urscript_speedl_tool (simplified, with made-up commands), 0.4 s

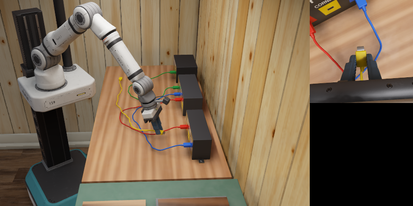R 15 845 1182, 30 95 -10, -33 0 -95, 20. Base. Camera 935, 0 51 86, 100 0 0

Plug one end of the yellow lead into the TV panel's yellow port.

speedl(in_tool([0.129, -0.094, 0.117, 0.25, 0.00, -0.74]), a=5)
rq_move(255)
set_base([0.000, 0.000, 0.000])
